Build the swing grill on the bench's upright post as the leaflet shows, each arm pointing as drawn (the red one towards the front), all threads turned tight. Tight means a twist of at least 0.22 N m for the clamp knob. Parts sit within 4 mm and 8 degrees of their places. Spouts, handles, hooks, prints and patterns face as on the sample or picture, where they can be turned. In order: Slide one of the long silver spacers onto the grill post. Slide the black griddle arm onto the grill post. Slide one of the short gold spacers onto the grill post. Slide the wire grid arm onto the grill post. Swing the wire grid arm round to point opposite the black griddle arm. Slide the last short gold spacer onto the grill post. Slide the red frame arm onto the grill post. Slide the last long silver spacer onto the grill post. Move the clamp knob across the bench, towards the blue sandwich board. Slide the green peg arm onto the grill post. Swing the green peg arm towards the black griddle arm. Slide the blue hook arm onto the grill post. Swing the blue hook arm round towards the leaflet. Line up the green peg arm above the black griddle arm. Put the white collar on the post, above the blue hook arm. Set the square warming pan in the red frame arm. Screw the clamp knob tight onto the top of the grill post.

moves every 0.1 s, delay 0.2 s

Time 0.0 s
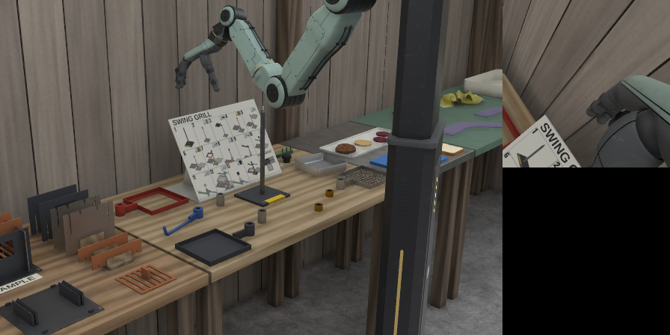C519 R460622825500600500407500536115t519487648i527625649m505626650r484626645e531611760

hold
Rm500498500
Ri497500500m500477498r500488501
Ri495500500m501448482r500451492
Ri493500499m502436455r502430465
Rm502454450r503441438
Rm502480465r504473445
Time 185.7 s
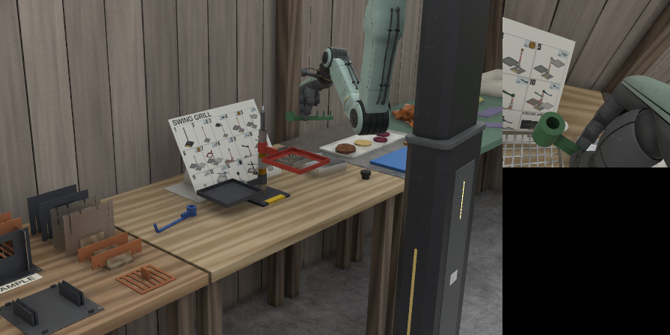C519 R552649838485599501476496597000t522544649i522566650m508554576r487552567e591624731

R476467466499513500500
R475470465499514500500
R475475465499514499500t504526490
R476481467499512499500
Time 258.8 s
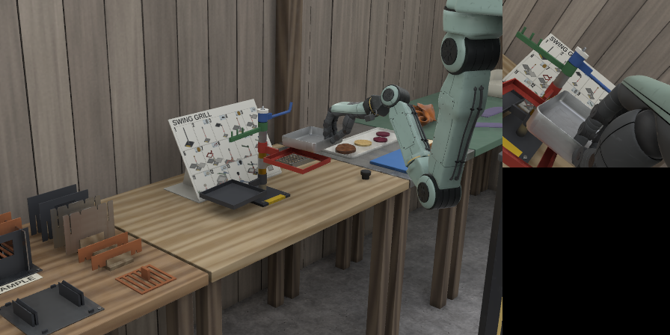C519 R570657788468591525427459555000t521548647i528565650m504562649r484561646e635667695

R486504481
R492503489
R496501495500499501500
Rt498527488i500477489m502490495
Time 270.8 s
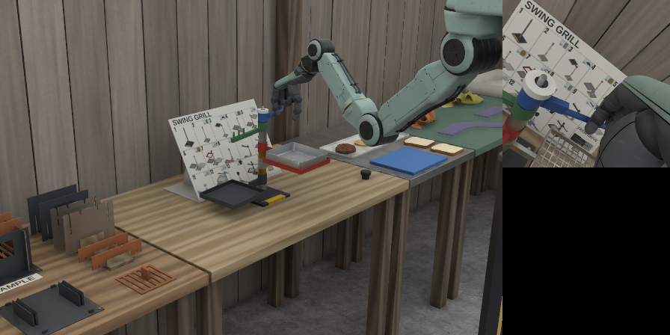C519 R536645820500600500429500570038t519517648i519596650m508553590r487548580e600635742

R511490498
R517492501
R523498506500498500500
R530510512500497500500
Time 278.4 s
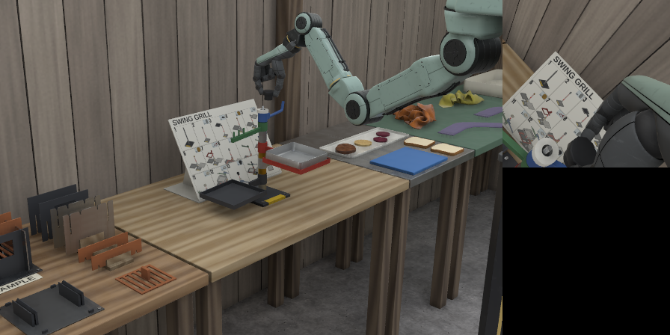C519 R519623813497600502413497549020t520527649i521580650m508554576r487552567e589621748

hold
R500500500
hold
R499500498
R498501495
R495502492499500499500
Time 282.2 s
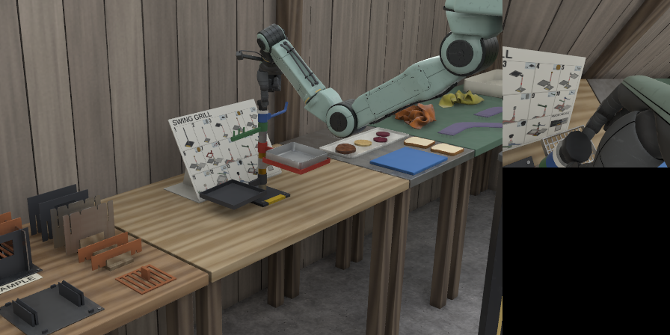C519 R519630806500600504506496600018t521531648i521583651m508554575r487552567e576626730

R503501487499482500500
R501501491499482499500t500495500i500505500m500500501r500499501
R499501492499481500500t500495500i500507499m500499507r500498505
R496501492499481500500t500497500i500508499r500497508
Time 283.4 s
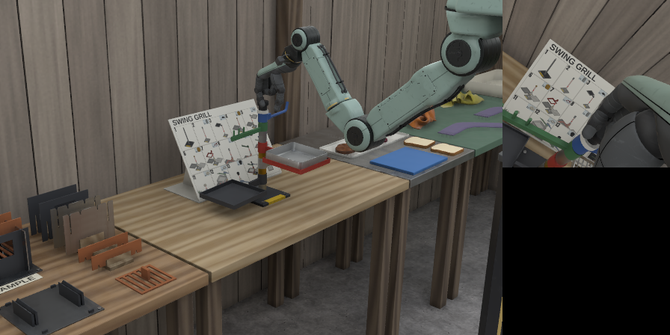C519 R520630795497600503429496570029t520521648i521588650m508553588r487549579e588635732

R501500519500483500500
R503500520500483500500i497503499
R505500519500484501500i498498499
R507500516500490501500i499495499
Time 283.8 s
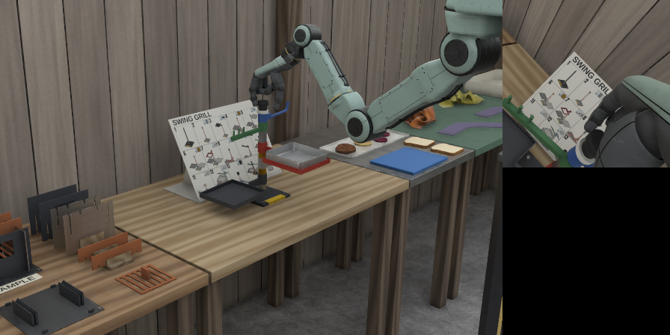C519 R518631801497600502412497547036t520521648i520600651m508553589r487549580e590631740

R509500514i500493500
R511500510i500491500
R513500506i501489500
R514501502i501488500
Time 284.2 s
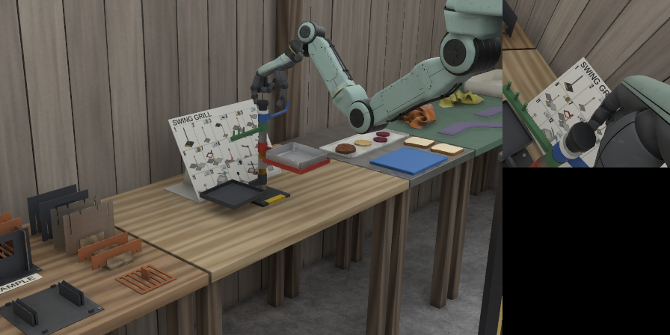C519 R521631808496600502405496532036t520521648i518600650m508553589r487549580e593626746

R514501497i502486500
R512501491i502486499
R509501486499500499500i502486499
R503500483i502489499
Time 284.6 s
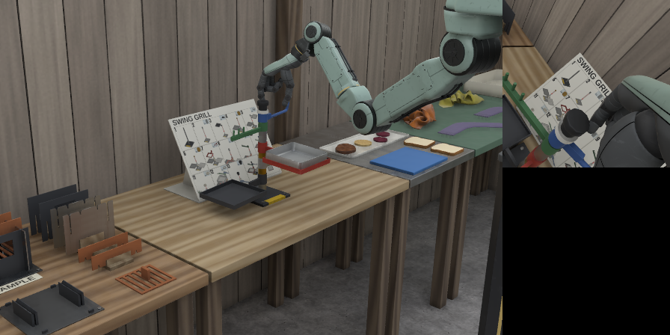C519 R527631810496600502406495534033t520521648i518595650m508553589r487549580e596629746

R497501481
R493502483i500501500
R491502487i500505501
R489502491i499508501
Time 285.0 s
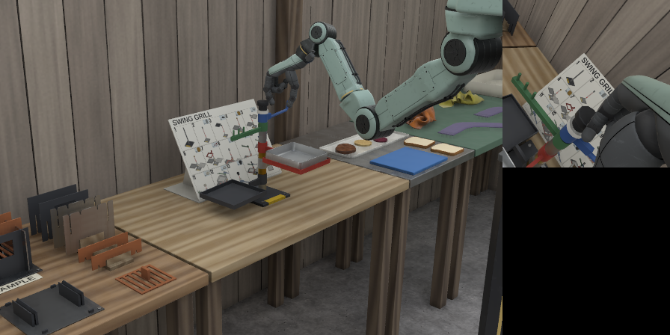C519 R529630804496600502406495534025t520522648i520580649m508553589r487549580e597632744

R487502495i499510501
R486501500i499512501
R486501504i498514501
R488501510i498515501
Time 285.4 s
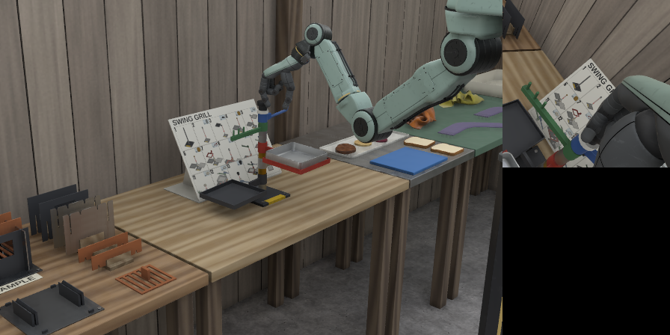C519 R524630799496600502406496533025t520522648i521580649m508553589r487549580e594632742

R492501515i497514501
R497501519i497513501
R502501521i496510501
R507501521
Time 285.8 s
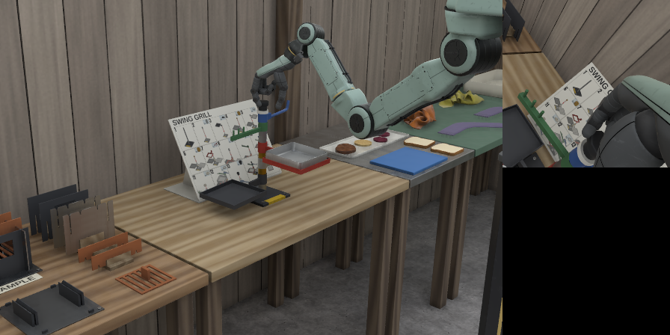C519 R519630801497600501405496532032t520522648i521592650m508553589r487549580e591628744

R510501516i498497500
R510500509i499494500
R511499504i500493500
R512500500i500492499
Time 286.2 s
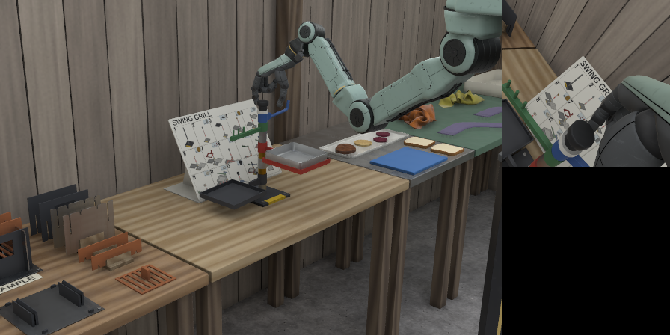C519 R521631809497600501406497533036t520522648i518601650m508553589r487549580e593626746

R513501497i501490499
R512500492i501488499
R509500487i502485499
R504500483i502483499
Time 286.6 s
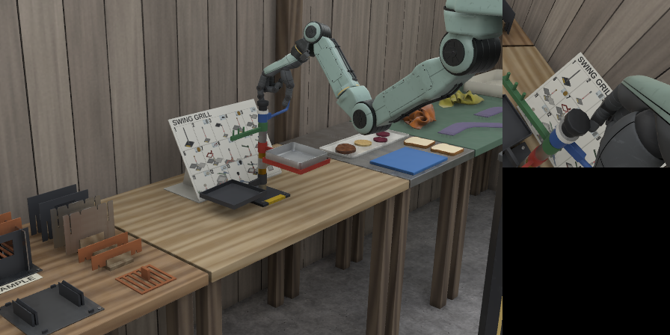C519 R527631809496600502406496534036t520521648i518601650m508553589r487549580e596629746

R499500478i502483499
R492500476i502488499
R488501481i500498500
R487502490i500502501
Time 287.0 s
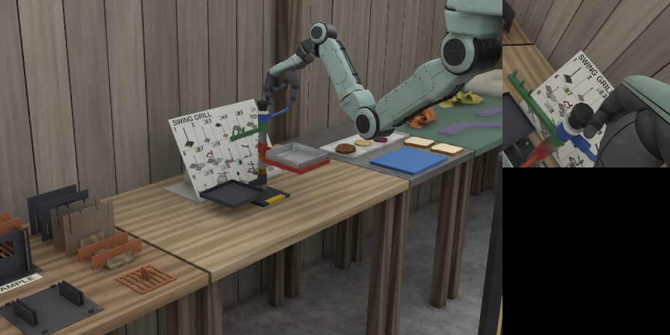C519 R529630805496600502407496535027t520521648i520584649m508553589r487549580e597631744

R489502497i500505501
R489500501i499508501
R488500504i498511502
R488501509i498513502
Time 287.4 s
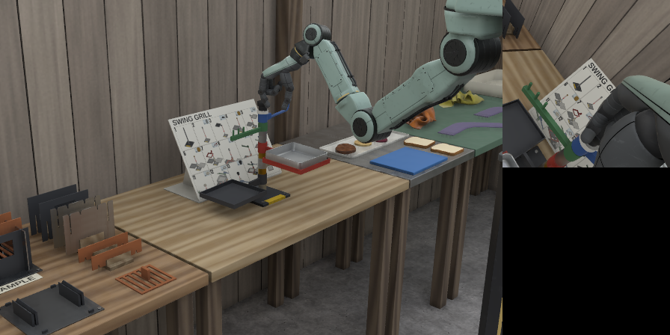C519 R524631799497600502406496533025t520522648i521578648m508553589r487549580e594632741

R490501515i497517502
R495501520i496520502
R501502523i495521501
R507501524i495514500
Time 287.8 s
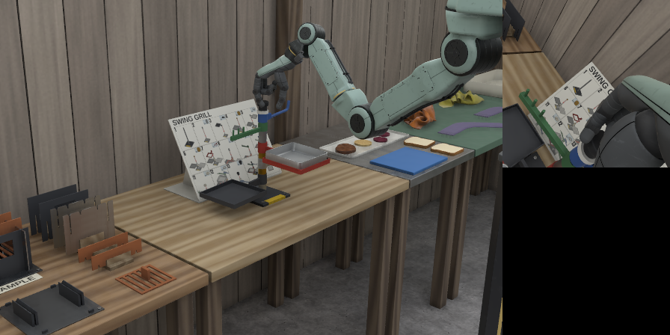C519 R519631800497600501405497532027t520522648i522583650m508553589r487549580e591628743

R511501520i496504499
R512500510i498498500
R511499503500499500500i501493500
R510499502500494500500i502491500
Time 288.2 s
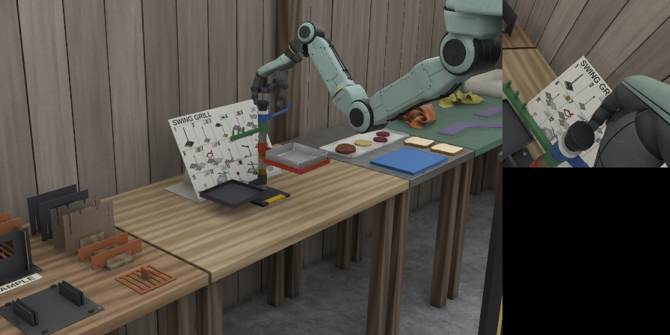C519 R521631809497600501406497533036t520522648i518601650m508553589r487549580e593626746

R510500502500488500500i502489500
R511500499500485500500i502487500
R511500496500484500500i503485499
R508500491500483500500i503483499
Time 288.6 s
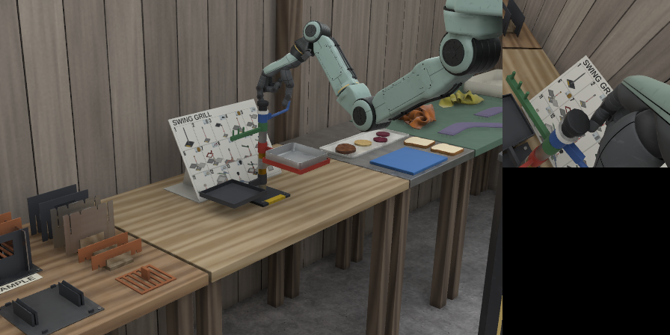C519 R526631811496600501402496522036t520521648i518601650m508553589r487549580e596625750

R504500486499482499500i503482499
R499500483499481499500i503489499
R495501487500482500500i501498500
R493501493500483500500i500502500
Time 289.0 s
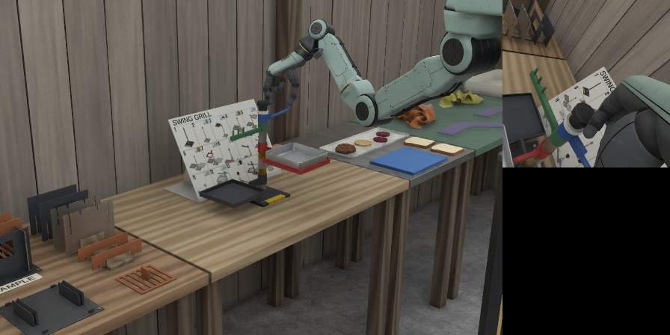C519 R530631808496600500400496499026t520521648i520582649m508553589r487549580e597622752

R493501497500484499500i499505501
R491500499500485499500i499508501
R487500500500485500500i499511502
R482501500500484500500i498514502
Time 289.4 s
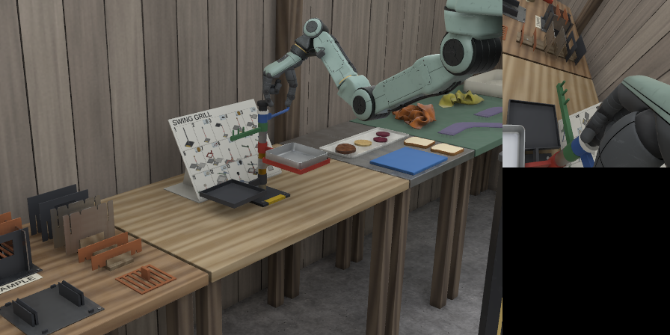C519 R527631805497600499404497473025t520522648i521579648m508553589r487549580e594616755

R479501501500485500500i497515502
R480500504500488500500i496516501
R480500507500490500500i496515501
R484500506500491500500i499502500
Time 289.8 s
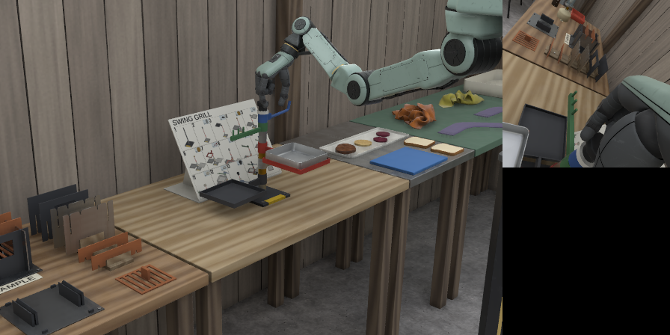C519 R521631804497600498412497453027t520522648i522583649m508553589r487549580e590607758

R491499502501495501500i501496500
R498498500501498501500i501494500
hold
R500500501
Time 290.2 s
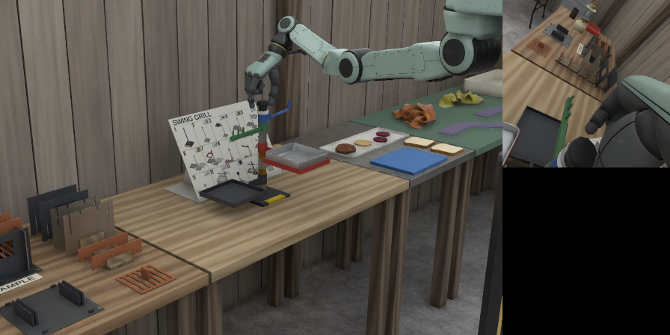C519 R514631807497600498419496442032t520522648i519594650m508553589r487549580e585592760

Ri500498500
Rt500503501i500495500
R499500499i500494500
Rt500504501i501494500
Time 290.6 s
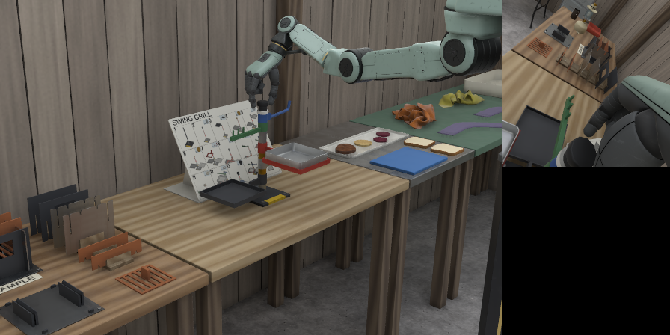C519 R515631807497600498419496442031t520521648i519590650m508553589r487549580e585592760

Rt500505500i501494500
Rt500500499i501494500
Ri500494500
Ri500494500
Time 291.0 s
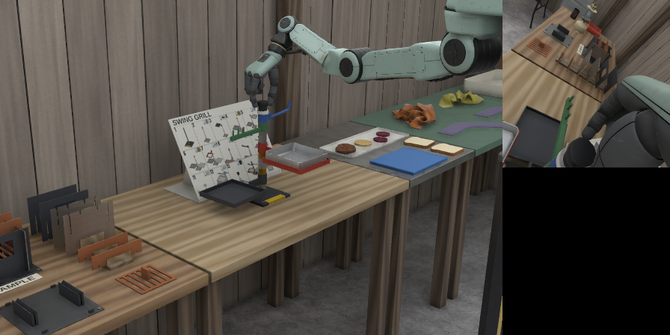C519 R514631807497600498419496442025t520524649i520584650m508553589r487549580e585592760

Rt500503500i500497499
Rt500513498i501490497m500500498r500500498
R500500500500501500500t501522496i503482494m500500496r500500496
R500500500500507500500t502525494i504479493
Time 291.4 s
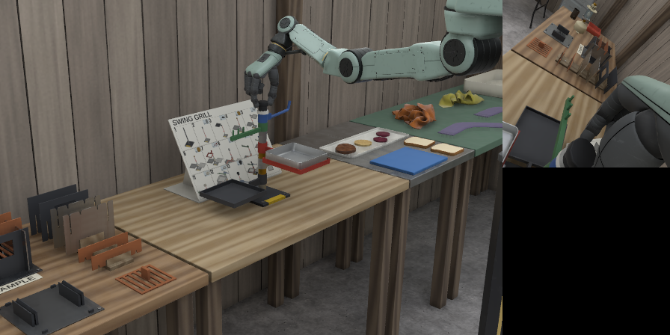C519 R514631807497600498419496442023t520523648i520579651m508553589r487549580e585592760

R500500500500515500500m500500496r500500496
R500499500500519500500i503478493m500500496r500500497
R500499500500519500500t504524495m500500496r500500497
R500500501500520500500m500500496r500501497
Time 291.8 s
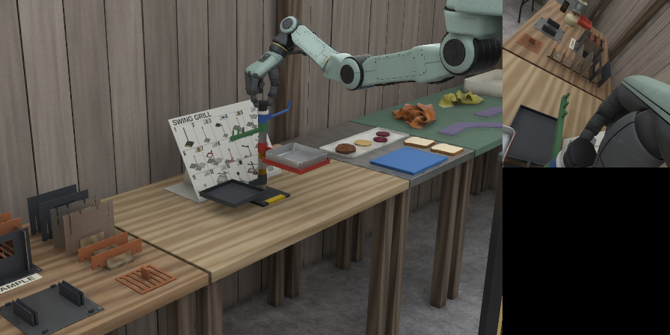C519 R514631807497600498413497452020t518526648i522578650m508553585r487549576e586599759

R500500501500524500500
R500500501500530500500t506524494m500500496r500501497
R500500501500534500500
R500500501500538500500m500501497r500501497
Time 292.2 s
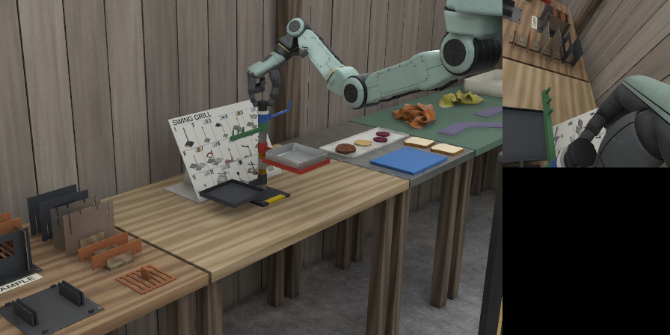C519 R514631807497600500401497488020t517526648i521578650m508553580r487550571e589616752

R501500502500542500500
R501500501500543500500
R501500501500543500500r500501499
R501500501501544499500
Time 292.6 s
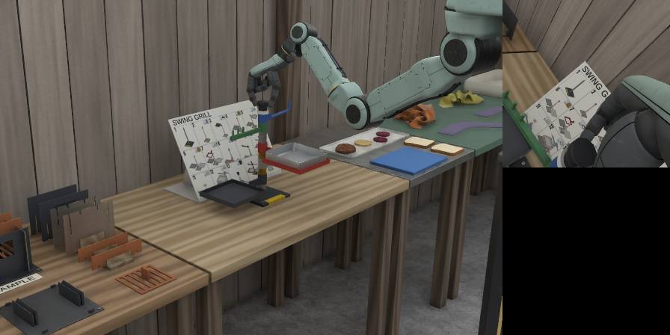C519 R515631808497600501412496547020t518526648i521578650m508554576r487551568e588627742

R502500500501544499500
R502500500500544499500
R502500500500544499500
R502500500500544499500
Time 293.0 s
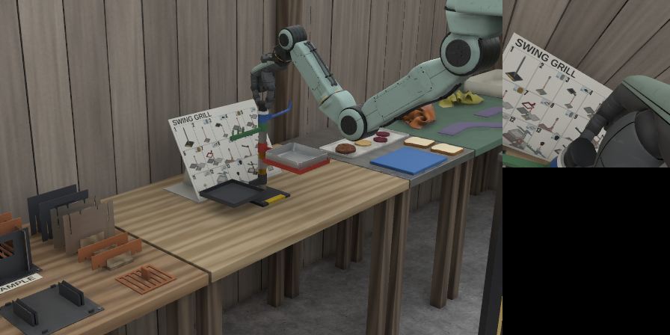C519 R515631808498600503460496591020t518527648i521578650m508554576r487552568e580628734

R502500499500542499500t506523494i503478493
R502500499500539499500
R502499499500536499500
R502499499500523499500
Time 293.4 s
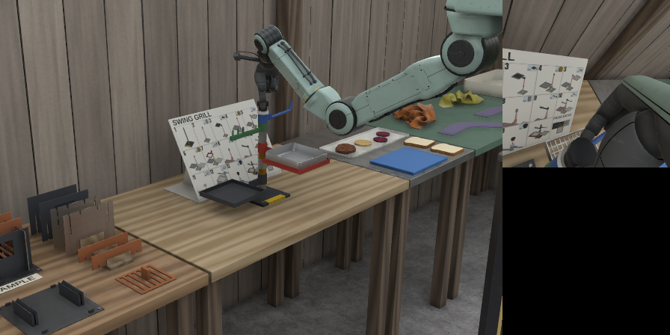C519 R516631808499600503516497599020t518527648i521578650m508554576r487552568e572622731

R502499499500508499500
hold
Rt507524494
Ri503480495
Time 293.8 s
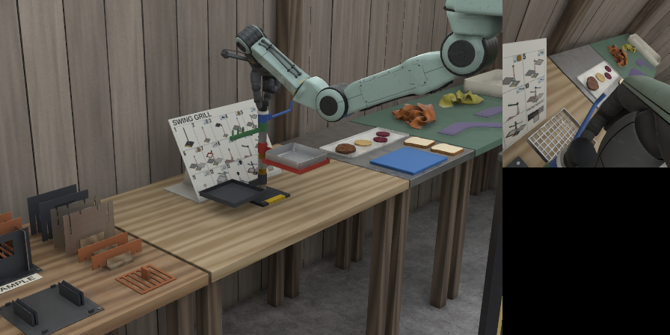C519 R516631808501600503549496587020t519526648i521578650m508554576r487552568e567613732

Rt505516498i501490498m500499503
Rt503503501i502507502m499498524r500499501
R501500500t501484503i504530503m498521559r500498505
Rt499466500i505537501m496558567r500497509
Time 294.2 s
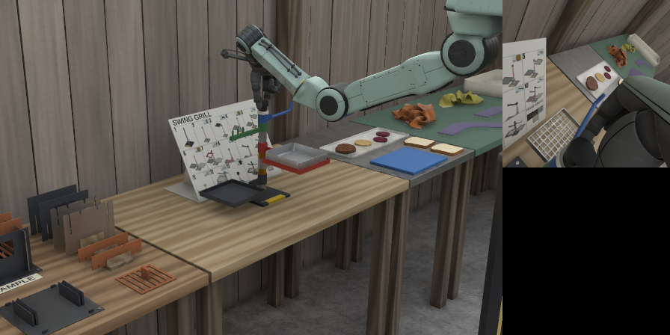C519 R516631808502600504549496587021t520526648i521579651m508554577r487552568e567613732

Rt499469499i506531498m501572545r500498510
Rt499480497i506520496m501552515
Rt500489497m503523501r500500504
R499500500500500500500m501508499
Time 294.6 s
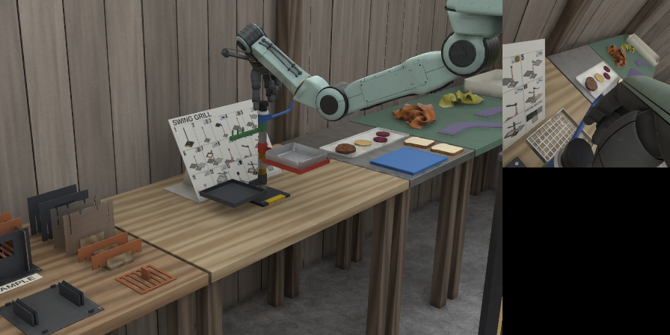C519 R516631808502600503549496587100t520495650i527617651m506612650r487548577e567613732

Rt500496499i501503499
R500499499500499500500t500505501i501499500m500498500
R499500499500487500500t500509501i500495500m500493500
R498500499500472500500t500512501i500493500m500490500
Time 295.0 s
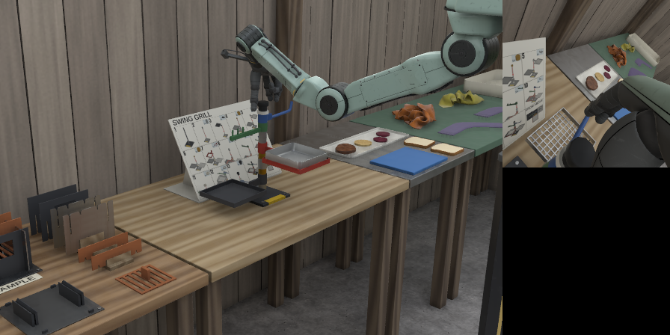C519 R516631808502600503549496587115t520487648i530623650m508625649r487548580e567613732

R499500499500466500500t499511500i500494499m500489500
R500499500500465500500t499511500m500489500
R500500500500465500500t500511500i500495499m500489501
R500500500499465501500t500511500i500492499m500490500
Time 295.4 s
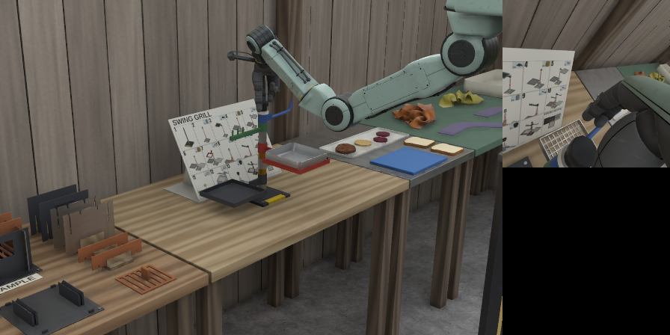C519 R515631807501600504510496599092t520502649i530613651m508613650r487548580e574624731

R500500501499465501500t500511500i500490500m500489500
R500500501500465501500t500510500i500490500m500489500
R500500500500466501500t500509500i500490500m500489500
R500500500499466500500t500507500i500489500m500495500
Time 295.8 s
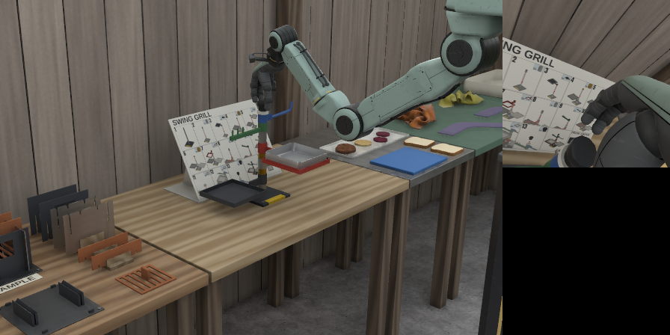C519 R515631807499600503457496590067t519515649i530603650m508599650r487548580e583629735

R500501500499465500500t500501500i500490500m500495500
R500500500499465501500t500502500i500495500m500496500
R500500500499465501500t500499500i500499500m500499500
R500500500499465500500t501508499i500497499m500496499r500500498
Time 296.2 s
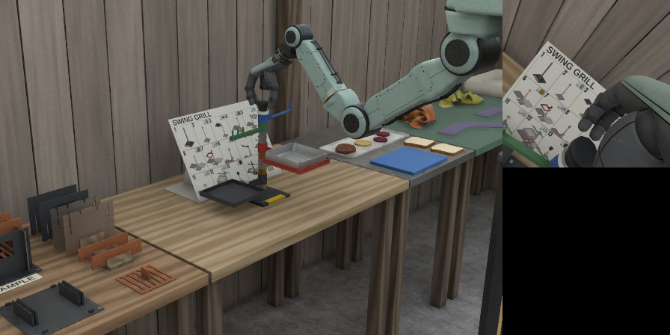C519 R515631807498600503417497555049t519522649i530590650m508591650r487548580e588627742

R500500500499465500500t500502500i500498500m500499500r500500499
R500499500499466501500t500505499i500497499m500497499
R500499500499467500500t499498500i501500500m500501500r500500501
R501500501499469500500
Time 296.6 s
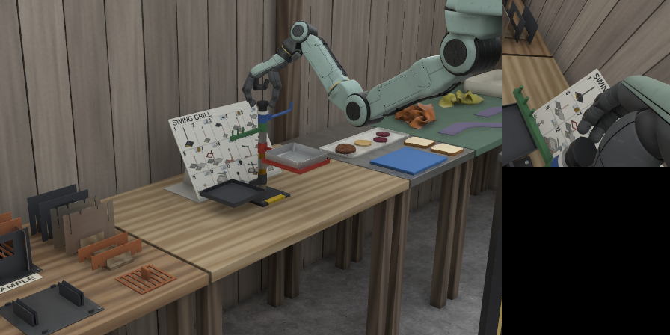C519 R515631807497600501400497504043t520526649i530588650m508587650r487548579e590618751

R500500500499473500500i500501501
R500499499499477500500
R500499500500479500500
R500500500500482500500
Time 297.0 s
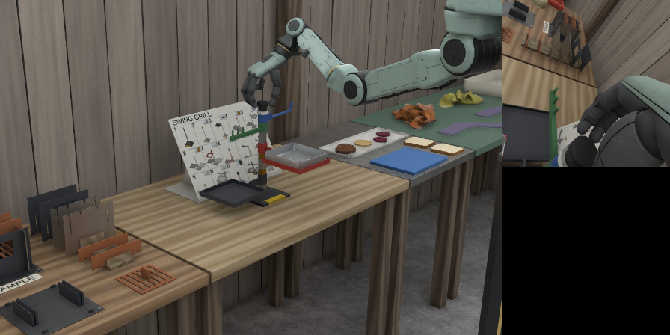C519 R515631807497600499408497460044t519524648i531588650m508588649r487548580e587602758

R500499500500490500500
R500499500
hold
hold
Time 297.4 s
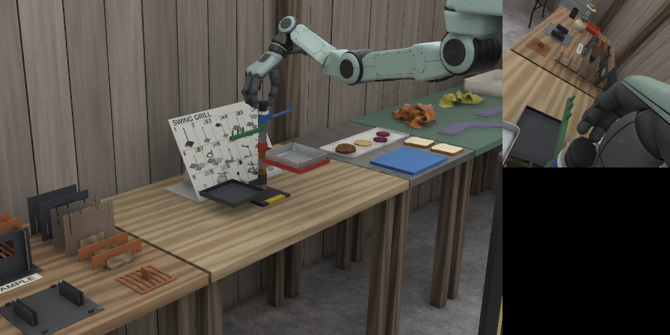C519 R515631807497600498419496442045t519524648i530588650m508588649r487548580e585593760

R500500499t500502500i500497499m500499500
R499500499t500505500i500494499m500496500
R499500499i500495500
Rt500499500i500497500m500496500
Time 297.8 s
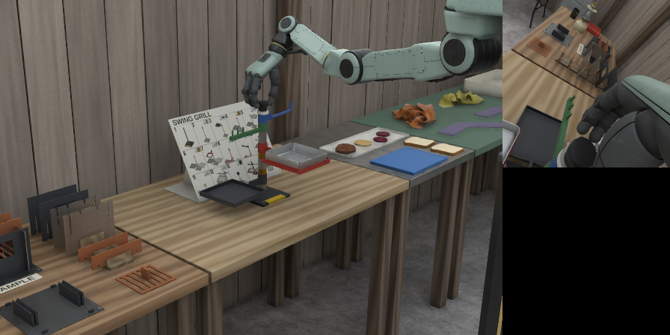C519 R515631807497600498419497442043t519525649i530586650m508588649r487548580e585593760

Rt500499500i500497501m500496501
R499500499i500496500m500496500
Ri500495500m500495500
R500500500500501500500i500494500m500495500
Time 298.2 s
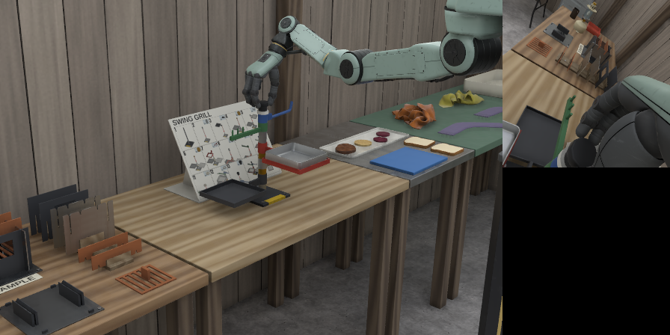C519 R515631807497600498419497442038t519524649i530581650m508582650r487548580e585593760

R500500500500508500500i500495500m500495500
R500500500500516500500i500499500m500499500
R500501501500520500500t502517497i499494498m500495498r500500498
R500501501500521500500t503532491i498487495m499488494r500500496
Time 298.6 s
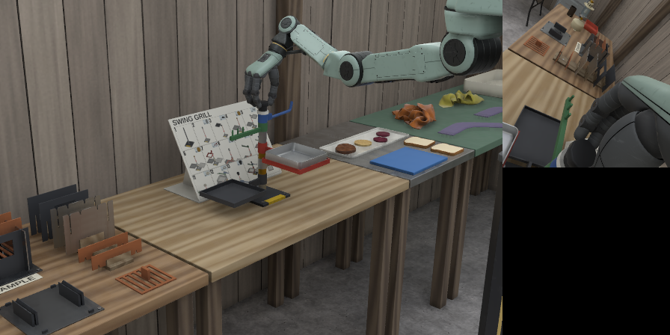C519 R514631806497600498416497446034t519523649i531576650m508578650r487548580e586596759

R500500501499522500500t505542486i497481493m499482492
R499500502500527500500m499482492r500500496
R499500502500532500500t507540486i497480492m499480491r500500497
R499500502500536500500r500500497
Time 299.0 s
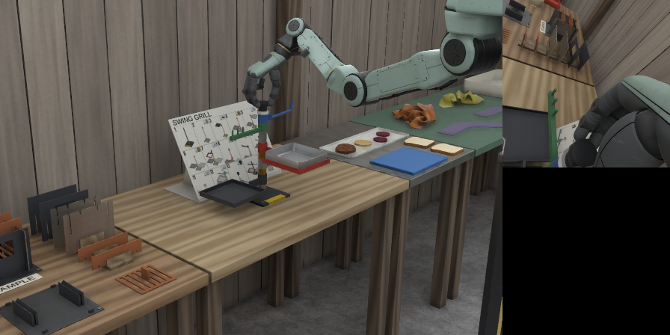C519 R515631807497600499402497481030t518527648i531575650m508577649r487548576e589614753

R500500502500540500500i497480493r500501497
R500500502501543500500
R501500502501544499500r500501497
R501500502501539499500
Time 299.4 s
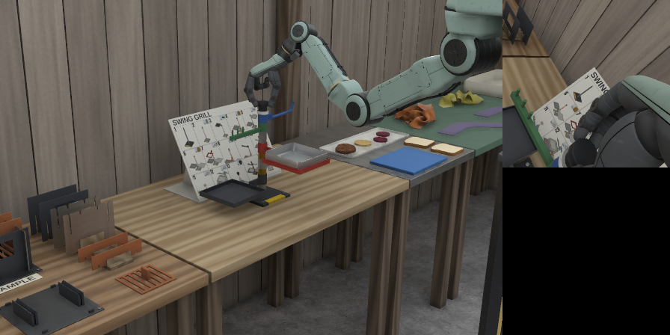C519 R514631807497600500407497537029t517528648i531575650m507577649r487549572e589626743

R501500502501522500500t508540486r500501497
R502500502500507500500
R502500502
Rt508540486m500480491r500501499
